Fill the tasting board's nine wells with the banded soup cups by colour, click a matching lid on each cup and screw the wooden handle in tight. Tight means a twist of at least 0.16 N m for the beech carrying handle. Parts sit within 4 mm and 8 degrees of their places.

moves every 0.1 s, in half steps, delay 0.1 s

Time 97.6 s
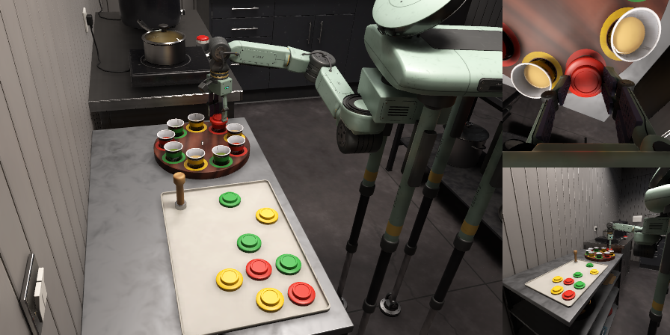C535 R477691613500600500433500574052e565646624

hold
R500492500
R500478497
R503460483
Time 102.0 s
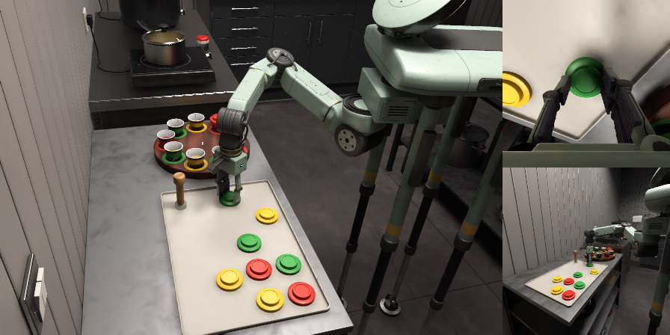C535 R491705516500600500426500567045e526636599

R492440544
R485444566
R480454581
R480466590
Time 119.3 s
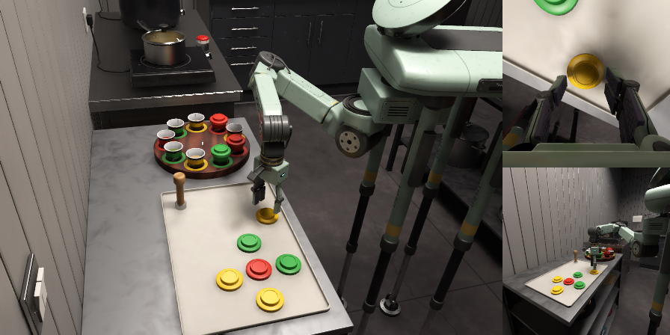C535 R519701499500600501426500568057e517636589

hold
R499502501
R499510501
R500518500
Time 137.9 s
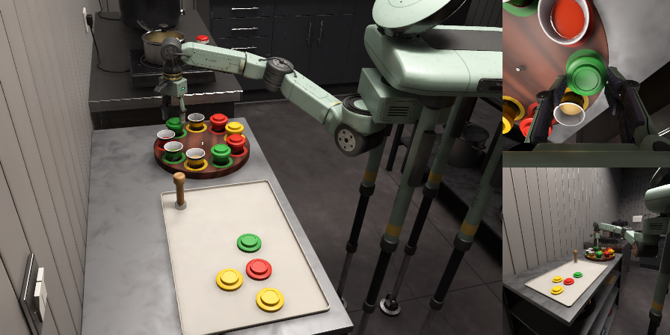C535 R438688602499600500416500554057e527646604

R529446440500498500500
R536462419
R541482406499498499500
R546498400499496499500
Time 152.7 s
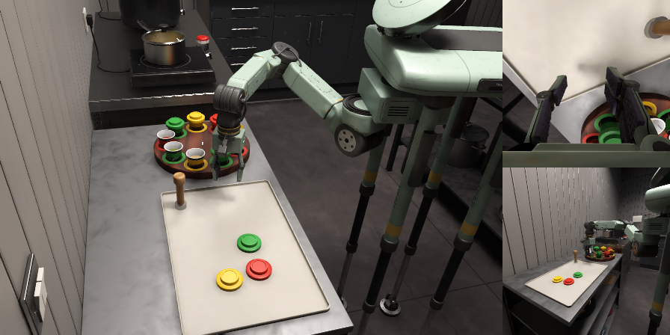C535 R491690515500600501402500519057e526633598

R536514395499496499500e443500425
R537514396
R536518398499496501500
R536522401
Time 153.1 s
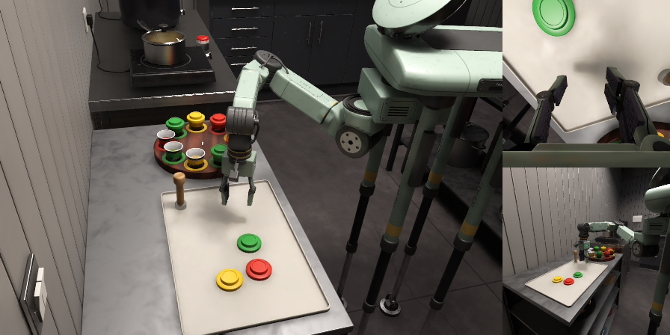C535 R499694492500600501401500517057e513633581

R533528406499496499500
R525528430
R514528459497498500500
R506520483
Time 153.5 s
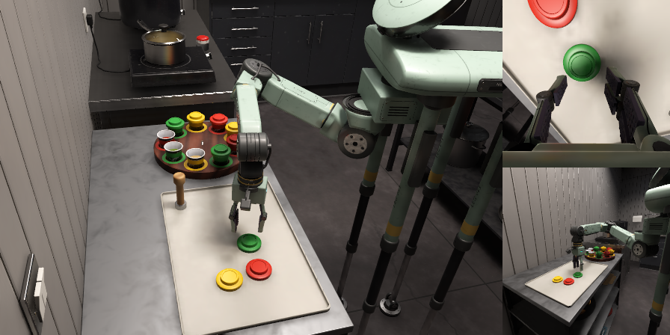C535 R506699472500600501401500514057e505633562

R502508496
hold
hold
R500500500
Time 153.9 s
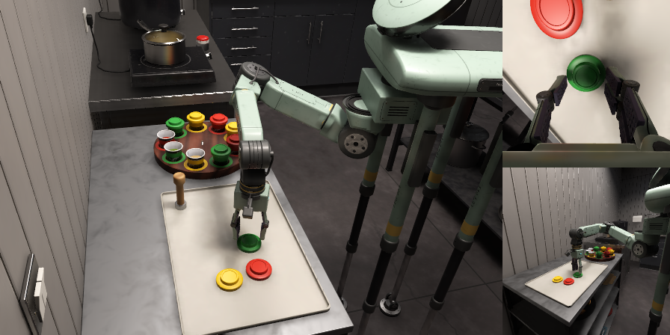C535 R506702470500600500401500513057e504635560

R500502500
R500508500
R500516500
R500522500
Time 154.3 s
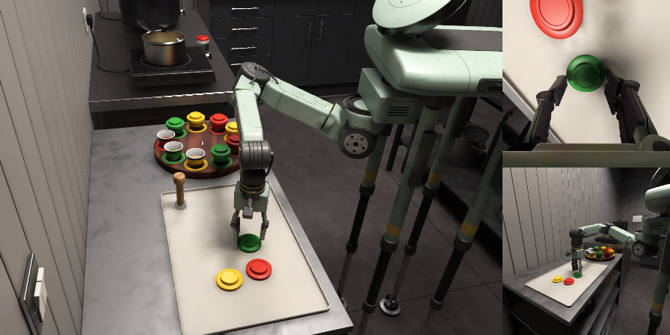C535 R506703470500600500401500513057e504635560

R500520500
R500512500
hold
hold
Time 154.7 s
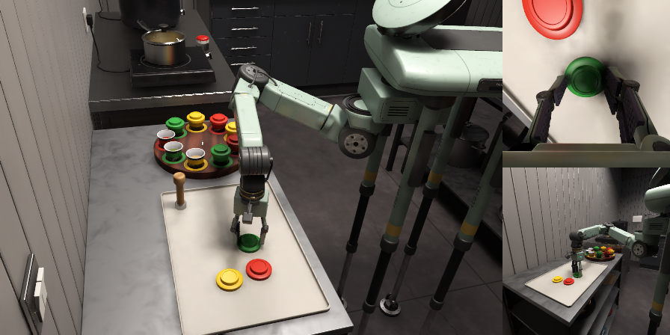C535 R506707470500600500401500513057e503637560

R500500500500500500482
hold
hold
hold
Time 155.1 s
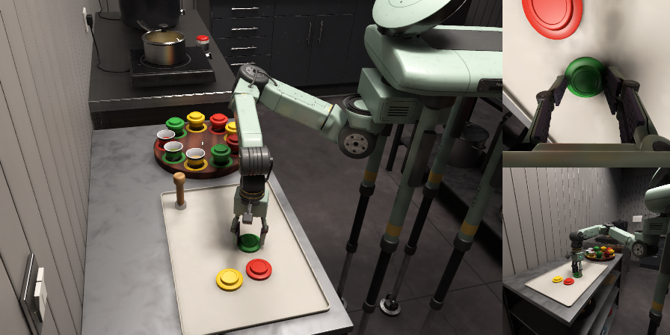C535 R506707470500600500401500513057e503637560

hold
hold
hold
hold
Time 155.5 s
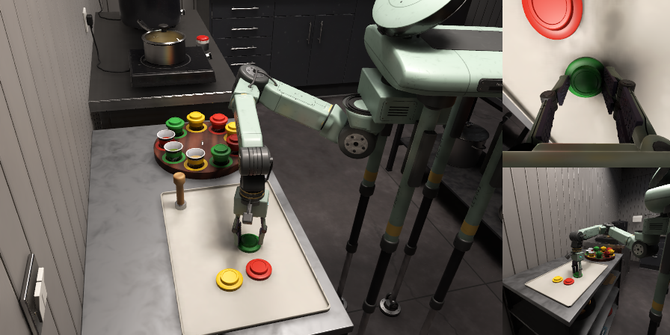C535 R507707470500600500401500513046e503637560

R500498500
R500486500
R499470501
R496442507e510482510
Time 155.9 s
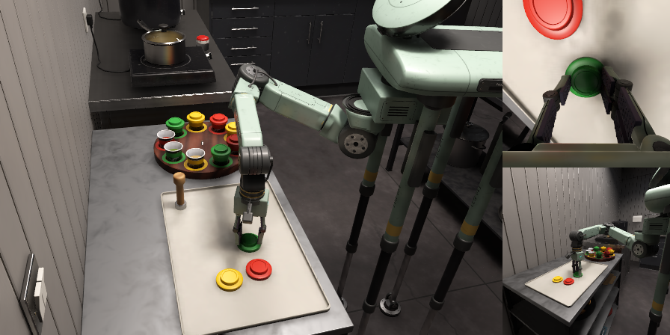C535 R507706470500600500401500513045e504636560

R490420515e505498514
R479412530e508500526
R468416544e516488534
R457430560
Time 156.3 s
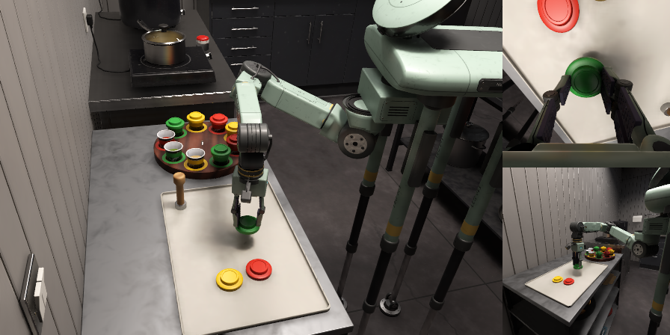C535 R504690474500600499401500513045e505634564

R448446573
R442468585
R439484587e532498560
R436494590e534498559
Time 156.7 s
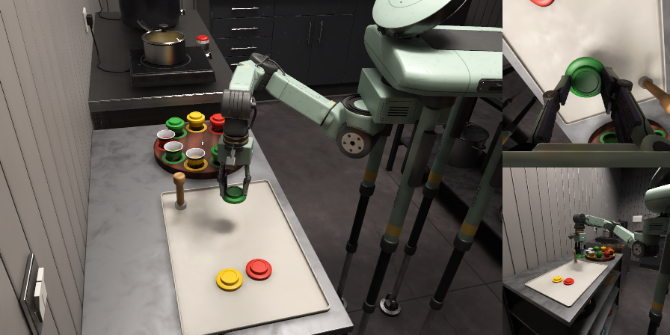C535 R494678489500600499401500513045e511633576

R436498590
R438500589
R436500590
R435500591
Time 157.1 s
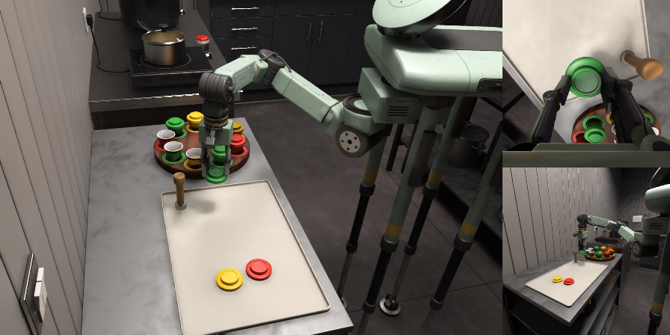C535 R480677508500600499401501513045e518635589

R438500589
R438500589
R438502589
R438502589
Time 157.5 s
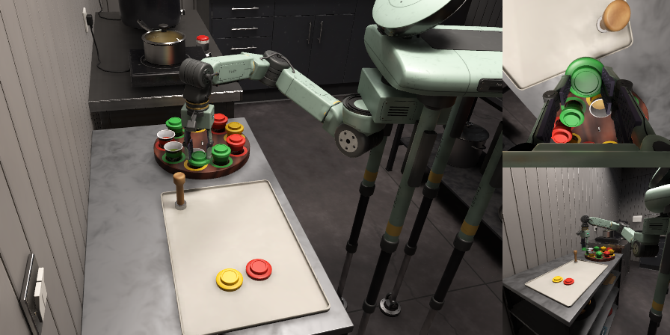C535 R466677528501600499401501513045e522638596

R436502590e511494509
R436508590
R438514586
R444530577
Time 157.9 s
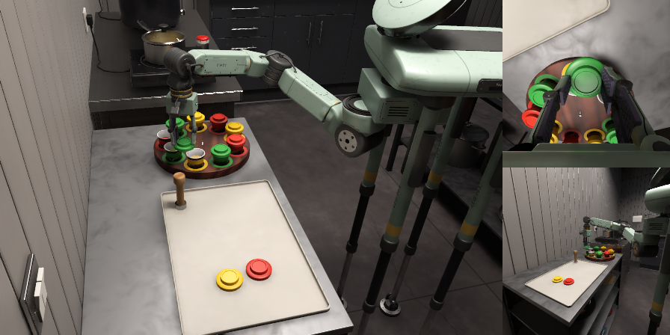C535 R452678548501600499401501513045e524639598

R453540566
R471538539
R487532515
R497518503
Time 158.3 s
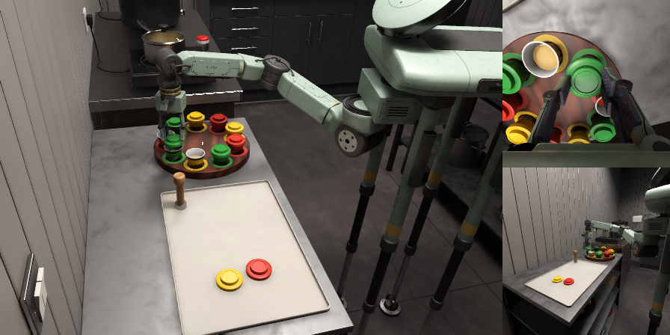C535 R442685562501600499401501513045e523643599

R500506500501500501500
R500500500
hold
hold
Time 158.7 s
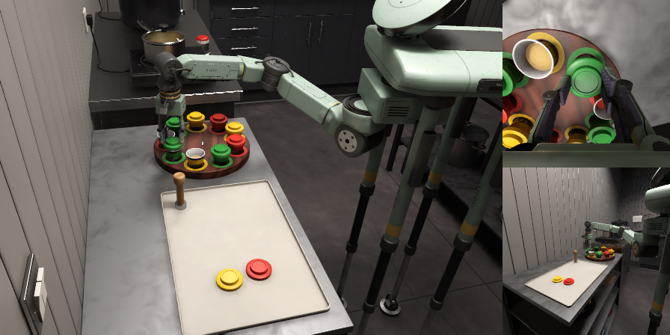C535 R442687563500600500401500513045e523644599

R501504499
R501510499
R500512500
R500510500
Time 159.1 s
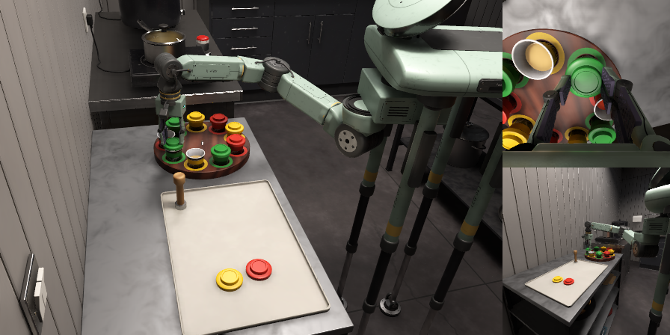C535 R442688563500600500401500513045e523645599

R500510500
R500512500
R500512500
R499514499
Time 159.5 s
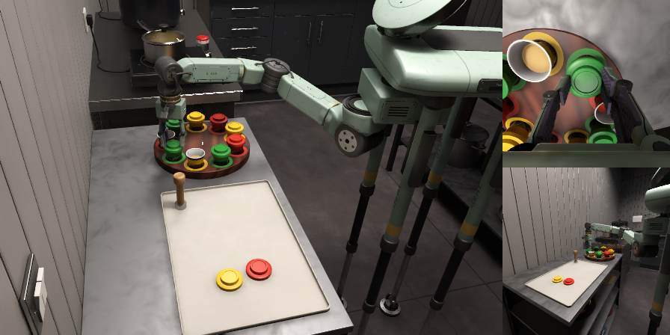C535 R442690563500600500401500513045e523646600

R499518499
R500524500
R500528500
R500530500
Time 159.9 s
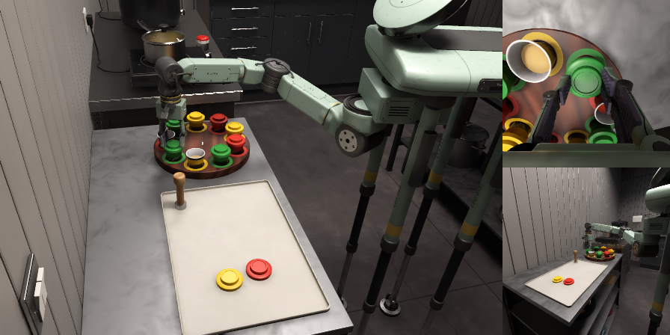C535 R442691563499600500401499513045e523646600

R499534499
R497504500
hold
hold
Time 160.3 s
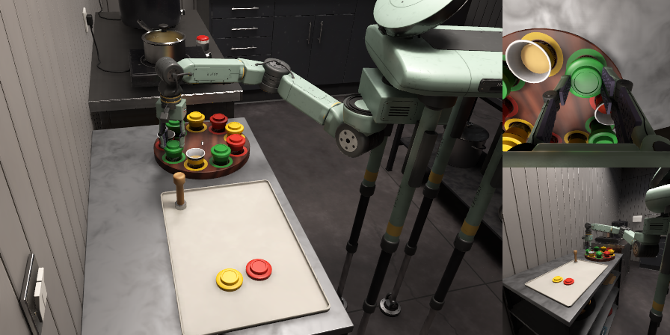C535 R442691563500600500401500513045e523646600

hold
hold
hold
R500500500
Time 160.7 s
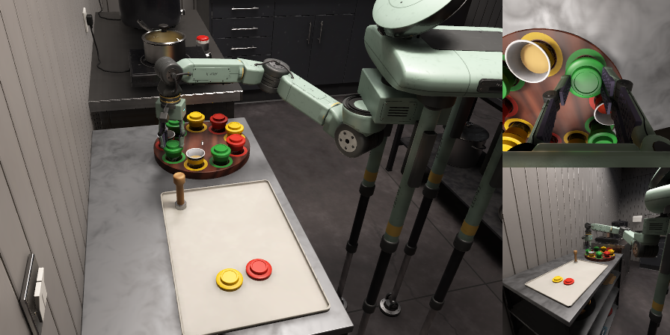C535 R442691563500600500401500513045e523646600

hold
hold
hold
hold
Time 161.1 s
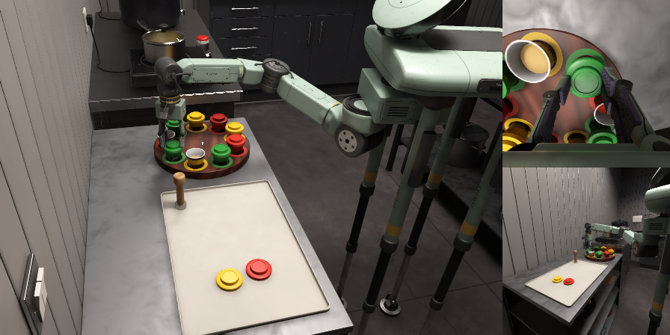C535 R442691563500600500401500513045e523646600

R500500500500500500512
hold
hold
hold
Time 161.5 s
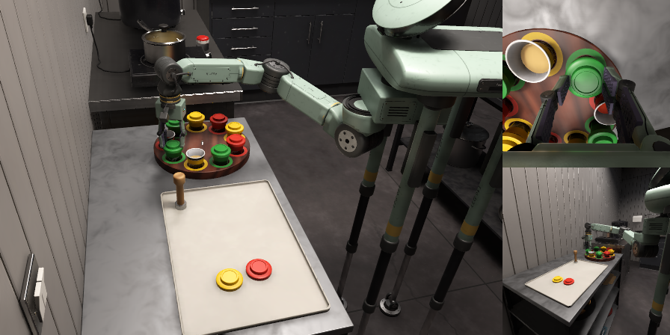C535 R442691563500600500401500513053e523646600

R500494500
R501482499
R506464489
R514444471500498500500
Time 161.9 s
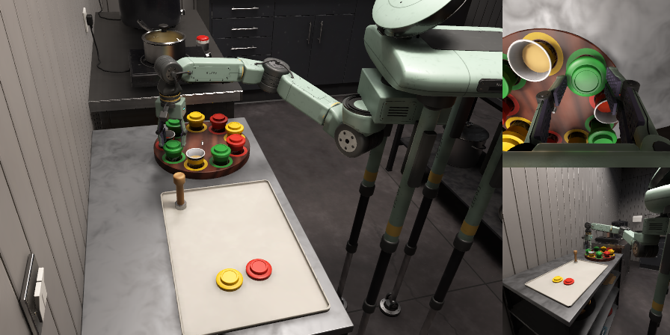C535 R442689563500600500401500513057e523645600

R523438446
R531450425500498500500
R537468411501496499500
R541482401500496500500
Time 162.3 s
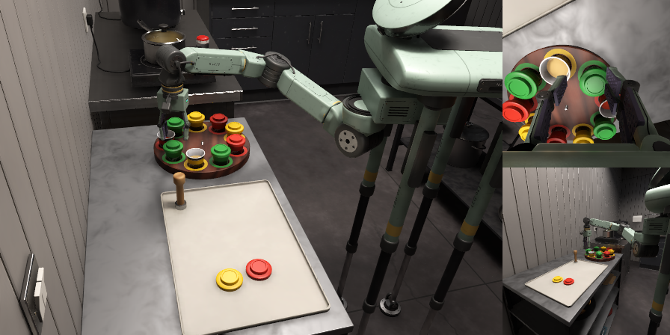C535 R447678552499600500401499512057e522639596

R543494399499496499500
R541500401499496499500
R541502401
R544502398499496499500
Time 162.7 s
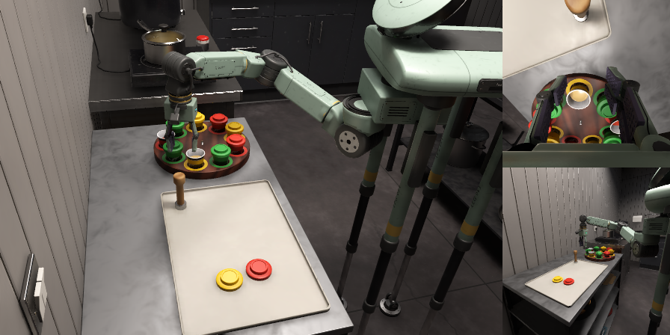C535 R456675530500600500400500509057e519636591

R544502398499496499500
R541504401500496500500
R541504398
R543502399499496499500
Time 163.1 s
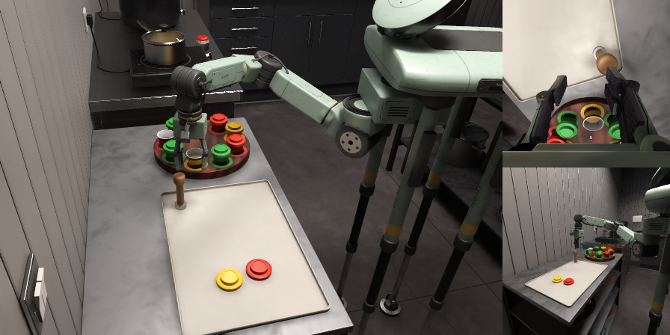C535 R465676508500600501400500506057e513633581

R543502399
R543504399499496501500
R541504401499496501500
R543502399499496499500
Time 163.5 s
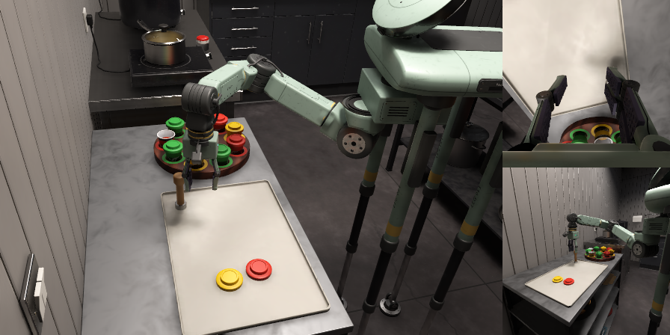C535 R474676485500600501400500504057e508631567

R543502399499496499500
R541504401
R541512401499498501500
R541524404500496500500
